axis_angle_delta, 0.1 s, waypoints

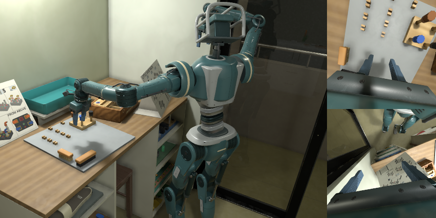R 329 -172 472, 0 1 -100, -34 94 1, 110. L 288 642 135, 13 8 -99, 49 -87 -1, 46. Base. Camera -1042 1043 869, 74 -51 -43, -54 -84 7

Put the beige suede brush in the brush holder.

right position: 0.0 0.0 0.0
left position: -7.4 7.0 -1.9; rotation: -0.20 0.48 0.85 0.6
base: 0.0 0.0 0.0
